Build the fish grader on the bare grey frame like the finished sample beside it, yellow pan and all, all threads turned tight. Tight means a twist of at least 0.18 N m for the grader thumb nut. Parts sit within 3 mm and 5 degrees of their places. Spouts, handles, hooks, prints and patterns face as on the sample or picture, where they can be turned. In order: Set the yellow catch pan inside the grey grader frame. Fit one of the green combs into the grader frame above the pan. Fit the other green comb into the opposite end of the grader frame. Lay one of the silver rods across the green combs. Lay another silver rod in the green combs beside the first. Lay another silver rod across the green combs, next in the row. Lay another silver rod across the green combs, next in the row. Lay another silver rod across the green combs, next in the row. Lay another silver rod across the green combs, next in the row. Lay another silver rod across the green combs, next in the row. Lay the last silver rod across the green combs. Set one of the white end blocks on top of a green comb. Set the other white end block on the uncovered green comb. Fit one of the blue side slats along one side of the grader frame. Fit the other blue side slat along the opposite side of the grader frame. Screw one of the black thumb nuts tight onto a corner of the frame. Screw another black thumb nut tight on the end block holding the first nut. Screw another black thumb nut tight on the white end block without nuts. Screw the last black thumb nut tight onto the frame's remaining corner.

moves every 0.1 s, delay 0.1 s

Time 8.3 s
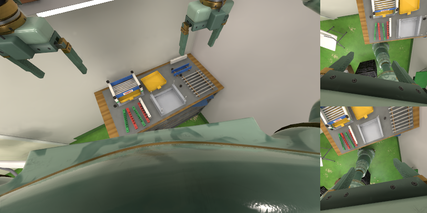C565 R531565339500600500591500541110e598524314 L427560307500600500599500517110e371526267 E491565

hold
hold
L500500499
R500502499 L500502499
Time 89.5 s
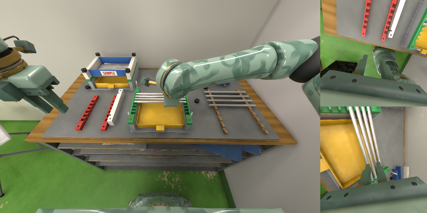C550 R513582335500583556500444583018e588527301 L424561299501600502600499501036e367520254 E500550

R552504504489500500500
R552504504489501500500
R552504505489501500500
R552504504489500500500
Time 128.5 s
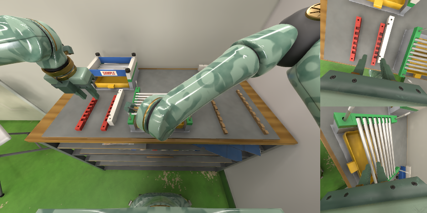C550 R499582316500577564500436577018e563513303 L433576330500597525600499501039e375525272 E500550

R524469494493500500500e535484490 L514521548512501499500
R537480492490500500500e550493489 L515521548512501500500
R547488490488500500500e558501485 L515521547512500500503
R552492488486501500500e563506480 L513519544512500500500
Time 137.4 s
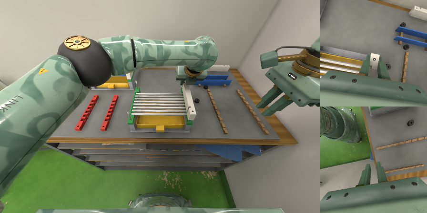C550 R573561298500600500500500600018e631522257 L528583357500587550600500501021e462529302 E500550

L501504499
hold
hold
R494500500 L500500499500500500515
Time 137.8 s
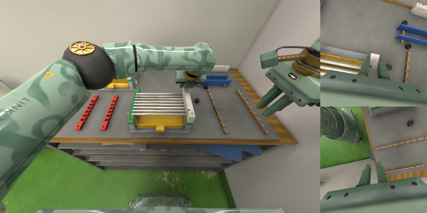C550 R573561298500600500500500600018e631522257 L529585357500587550600500500021e462530302 E500550

R486500500
R477499499
R470499499 L499498500
R467500499 L499490499
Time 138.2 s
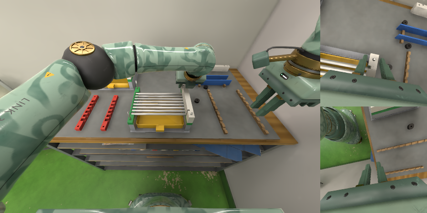C550 R566561298500600500500500600018e627518264 L529585357500587550600500500036e462529302 E500550

R469500500 L497481498
R477499499 L488475493498500500500e485481501
R485499499 L477475487496500500500e474477503
R492499499 L464481480495500500500e458478504
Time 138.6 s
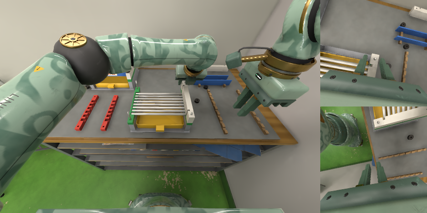C550 R555562298500600500500500600018e621514271 L525577355500587549600500500036e456522302 E500550

L454488475494500500500
L450492473493500500500
L449494471492500501500
L449494471491499501500
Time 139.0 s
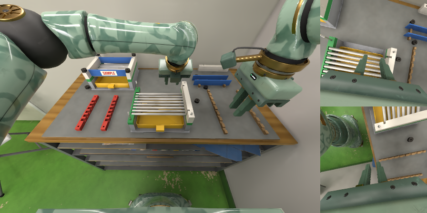C550 R553562298500600500500500600018e621514272 L506572345501591541600499500036e433515303 E500550

L449493472491499500500
L449493472492500500500
L449494471492500501500
L449493471492500501500
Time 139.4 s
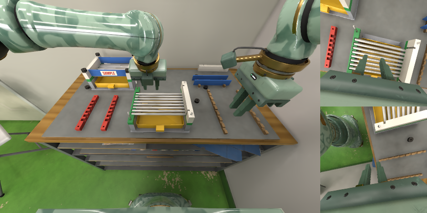C550 R553562298500600500500500600018e621514272 L485569333501595531600499500036e412512297 E500550

L449493471492500501500
L450493472492500501500
L450493472492499500500
L450493472492499500500
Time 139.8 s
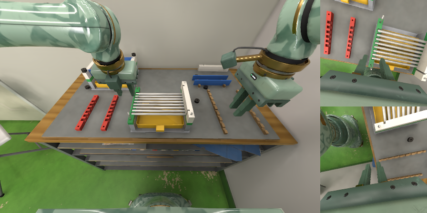C550 R553562298500600500500500600018e621514272 L463566321501598521600499500036e391511284 E500550

L450493472492500501500
L450493471492500501500
L450493472492500501500
L452493473493500501500
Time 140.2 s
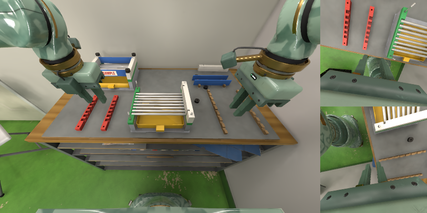C550 R553562298500600500500500600018e621514272 L442563309502599511600498500036e375514267 E500550

L457493475494500501500
L468495481495500501500
L479497489496500501500
L489499495
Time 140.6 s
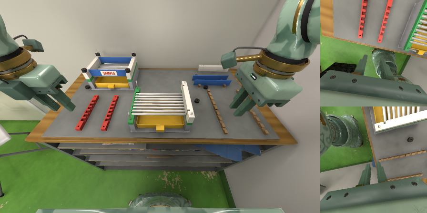C550 R553562298500600500500500600018e621514272 L426561300501600503600499500036e368519255 E500550

hold
hold
L500499499
B500499501
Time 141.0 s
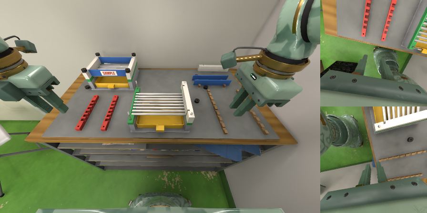C550 R553562298500600500500500600018e621514272 L424560299501600502600499500036e367519254 E500550

B503493509
B509481523
B516469539
B521460552
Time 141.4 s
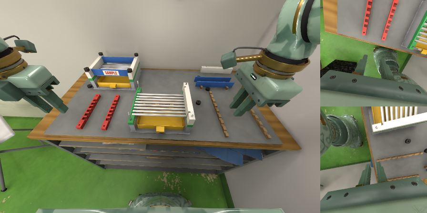C550 R554561298500600500500500600018e621514272 L424560299501600502600499500036e368519255 E500550

B524454558
B524453560
B522457556
B519464547
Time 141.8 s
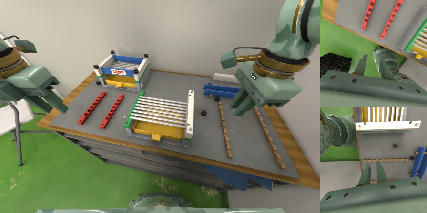C550 R553562298500600500500500600018e620514272 L424560299501600502600499500036e367519254 E500550

B513474533
B506487516
hold
L498500498500500499500
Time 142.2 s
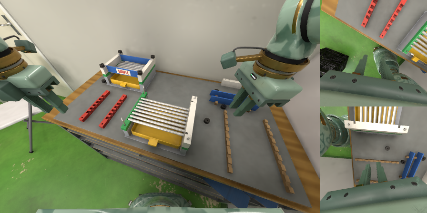C550 R553562298500600500500500600018e620514272 L424560299501600502600499500036e367519254 E500550

hold
hold
L501499500
hold
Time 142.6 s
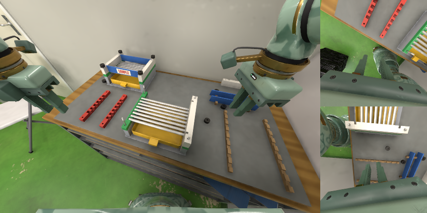C550 R553562298500600500500500600018e620514272 L424560299501600502600499500036e367519254 E500550

hold
hold
R505502506501501500500
R511505514502502499504
R519509524503503499500
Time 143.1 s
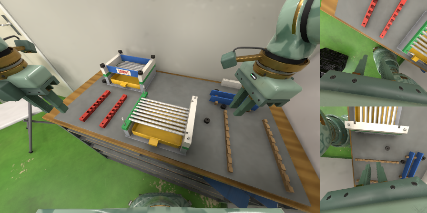C550 R555562300500600501501499600018e621516271 L424560299501600502600499500036e367519254 E500550

R525512534504503499506
R529514539505504499500
R531514541505505498500
R531514541505505498500
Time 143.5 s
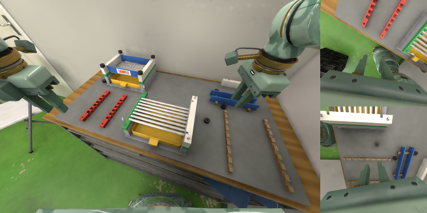C550 R566568315502600506506494600024e624522270 L424560299501600502600499500036e367519254 E500550

R531515542506505498505
R531515542506505499500
R531514543506504499503
R532514543507504498500
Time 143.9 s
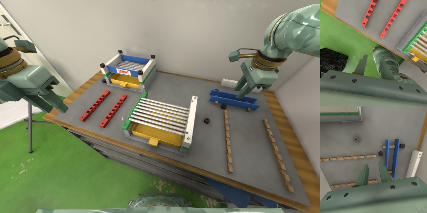C550 R579574333504599513513487598032e624528272 L424560299501600502600499500036e367519254 E500550

R531515542507505498500
R531515542506505499500
R531514543506505499505
R531514543507505499500
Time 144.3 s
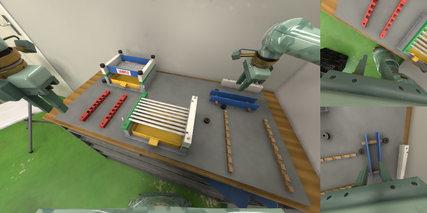C550 R593581352507598520520479596037e621533277 L424560299501600502600499500036e367519254 E500550

R531514543507504499500
R531514542507504499500e484507519
R531514542507505499504
R529512540507504499500
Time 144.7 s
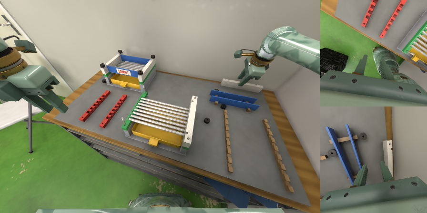C550 R606587371509596528526471592041e613537285 L424560299501600502600499500036e367519254 E500550

R526511536506503499500
R519508527505503499500
R511504518
R505501509502501500500
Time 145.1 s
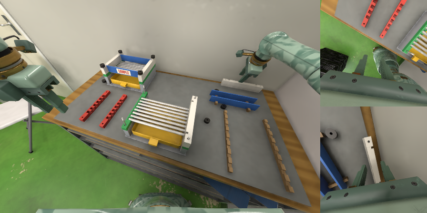C550 R616592384511594533530465589041e602540294 L424560299501600502600499500036e367519254 E500550

hold
hold
hold
hold
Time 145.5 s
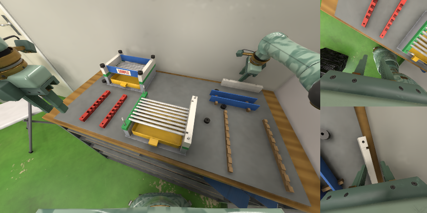C550 R617592386511593534531464588041e601540295 L424560299501600502600499500036e367519254 E500550

hold
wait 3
R499507500
R499516500
R500523500
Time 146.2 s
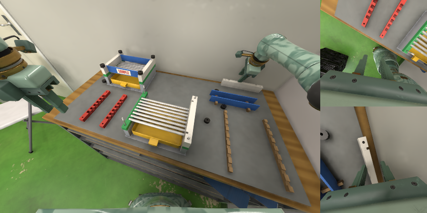C550 R616595386511593534531464588041e601542295 L424560299501600502600499500036e367519254 E500550

R500525499
R500521499
R501514499
R500506499
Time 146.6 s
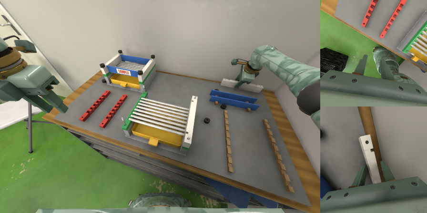C550 R617604386511593534531464588041e599546295 L424560299501600502600499500036e367519254 E500550

hold
hold
hold
R500499500500500500471
hold
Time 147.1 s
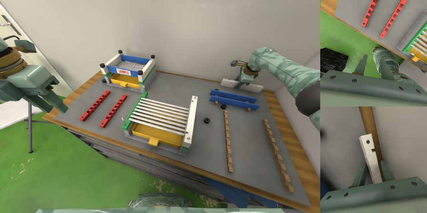C550 R616605386511593534531464588035e599547295 L424560299501600502600499500036e367519254 E500550

hold
hold
hold
hold
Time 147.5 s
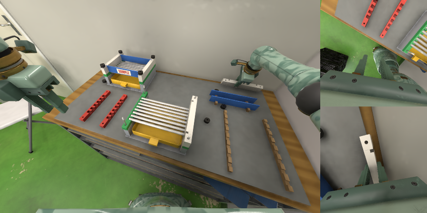C550 R616604386511593534531464588021e599546296 L424560299501600502600499500036e367520254 E500550

R501496501
R501486501
R500470500
R498458499
R494455497500502501500e506477497
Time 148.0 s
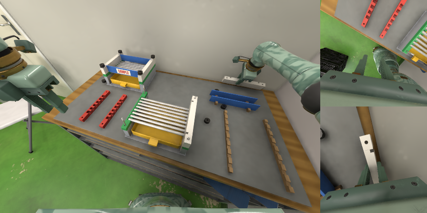C550 R616595385511593535531464588021e601541294 L424560299501600502600499500036e367519254 E500550

R487457495500504502500e508476495
R478460491499506503500
R469465487498509504500
R460474484498512505500
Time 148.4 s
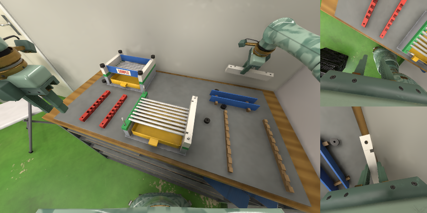C550 R609577383510594533538465586021e605532292 L424560299501600502600499500036e367519254 E500550

R453482483498513505500
R450488482498514506500
R449490480497515506500
R449491480497515506500e492485504
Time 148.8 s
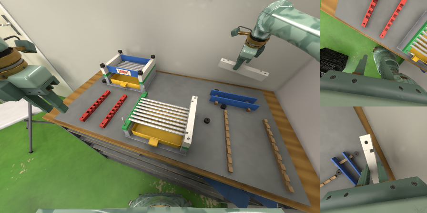C550 R589570375510595529557471577021e605528291 L424560299501600502600499500036e367519254 E500550

R448492480497515506500
R448491480497515506500
R448491481497515505500
R448491481497515505500
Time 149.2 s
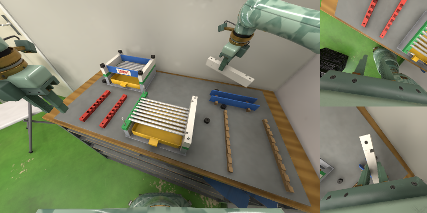C550 R567566367508597523575479562021e600521293 L424560299501600502600499500036e367519254 E500550

R448491480497515505500
R448491480497516505500
R448490480497516504500
R449490481497515504500
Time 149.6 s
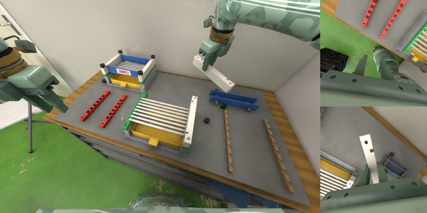C550 R545563359506598518589487543021e590514297 L424560299501600502600499500036e367519254 E500550

R449491481498515504500
R450491480497515504500
R450490480497515504500
R449490481497515503500
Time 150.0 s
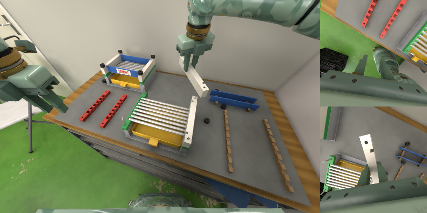C550 R523559350504599512597493522021e576507299 L424560299501600502600499500036e367519254 E500550

R449490481497515503500
R450490481497515503500
R451491481497516503500
R450490481497516503500
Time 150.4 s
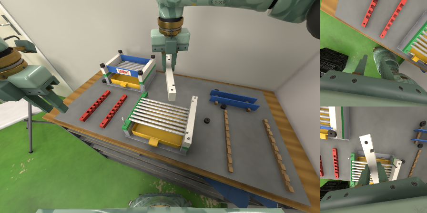C550 R501555342503600507600497499021e558502298 L424560299501600502600499500036e367519254 E500550

R450492481497515502500e459503497
R453500482497514502500e464516502
R460511485497512502500e470524505
R473524490498509501500e481526507
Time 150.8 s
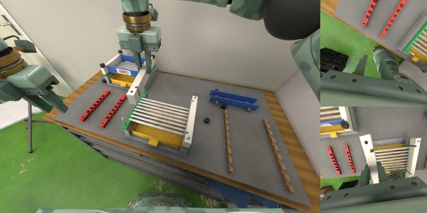C550 R480554334501600502597500477021e542507298 L424560299501600502600499500036e367519254 E500550

R484533494499505501500e493525507
R493529497500502501500
R499520498
R501509499
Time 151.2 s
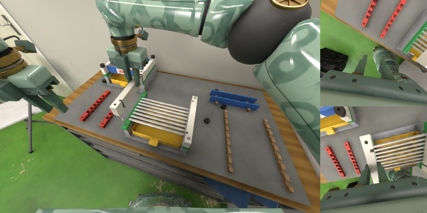C550 R474566332500600500595500470021e540515301 L424560299501600502600499500036e367519254 E500550

hold
hold
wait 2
R501505500
R501511501
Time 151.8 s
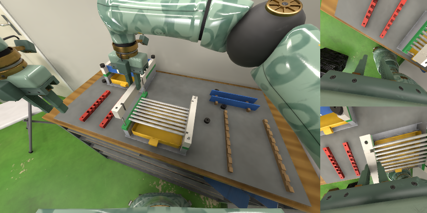C550 R474568332500600500595500470021e540516301 L424560299501600502600499500036e367519254 E500550

R501511501
R501508500
R500505499
R500504499
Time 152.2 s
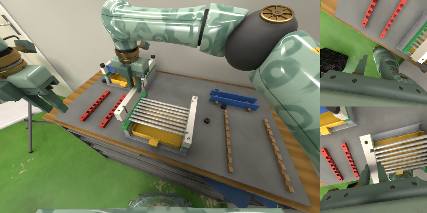C550 R474573332500600500595500470021e540518302 L424560299501600502600499500036e367519254 E500550

R500502499
hold
hold
R500507499
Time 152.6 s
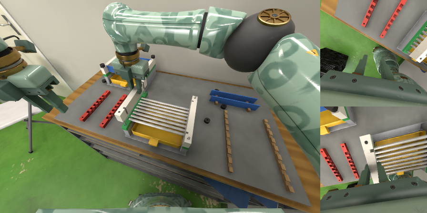C550 R474574332500600500595500470021e540518302 L424560299501600502600499500036e367519254 E500550

R500516500
R500521500
R500521499
R500516499
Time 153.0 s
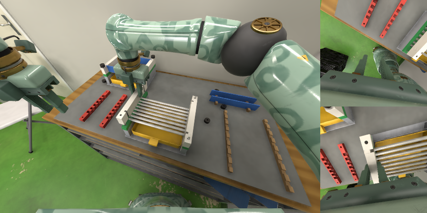C550 R474581332500600500595500470021e541523303 L424560299501600502600499500036e367519254 E500550

R500510500
hold
R499500499
hold
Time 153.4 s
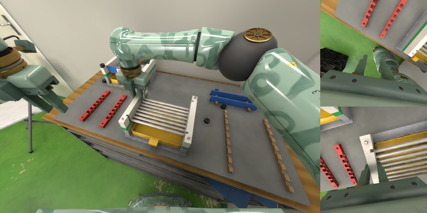C550 R474585332500600501595500470021e540525303 L424560299501600502600499500036e367519254 E500550

hold
R499500499500500500515
hold
hold
hold
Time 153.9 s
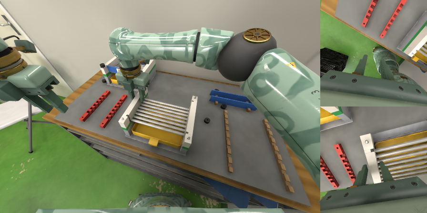C550 R474585332500600501595500470036e540525303 L424560299501600502600499500036e367519254 E500550

R501495500
R501486500
R503474500500499500500
R506463500500497500500
R516461501500494500500
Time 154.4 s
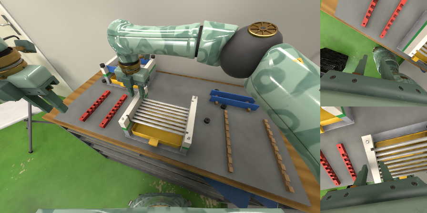C550 R475577332500600500596500471036e541519302 L424560299501600502600499500036e367519254 E500550

R529467502500489500500
R542480503500485500497
R550494505500482500500
R553504505500481499500
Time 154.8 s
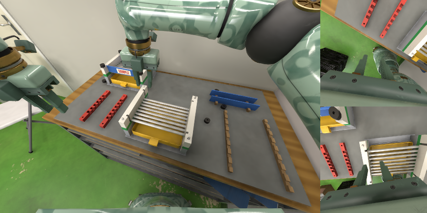C550 R489565334499600501599501489033e558515304 L424560299501600502600499500036e367519254 E500550

R553508505500480499500
R553509504499480499497
R554510504499480499500
R554510505500480499500
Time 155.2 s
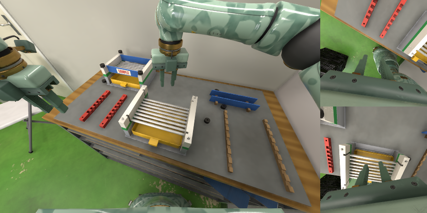C550 R511568336499600501598500519030e579521303 L424560299501600502600499500036e367519254 E500550

R554510505500480499500
R554510504500480499497
R553509505500480499500e537521485
R553509505500481499500
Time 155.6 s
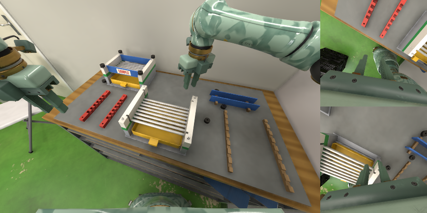C550 R535573338499600502588500547027e597529297 L424560299501600502600499500036e367519254 E500550

R553509505500481499500
R552509505500480499497
R552509504500480499500
R553508504501481499500
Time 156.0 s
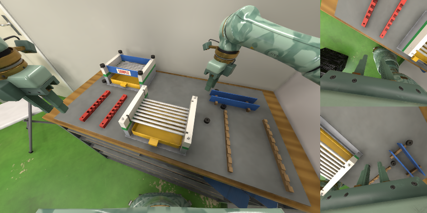C550 R558577341500600501570499571024e610536289 L424560299501600502600499500036e367520254 E500550

R553508505501481499500
R553509505500480499497
R552509505500480499500
R546512504501483499500
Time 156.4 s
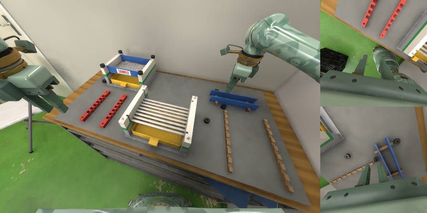C550 R581581344500600502546498589021e618542281 L424560299501600502600499500036e367520254 E500550

R535518503501487499500
R522521502500491499500
R509519501
R502512500
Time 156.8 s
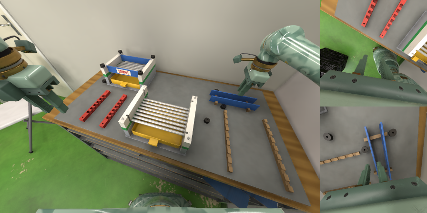C550 R594589345500600502530498595021e620547277 L424560299501600502600499500036e367519254 E500550

R500505499
hold
hold
hold
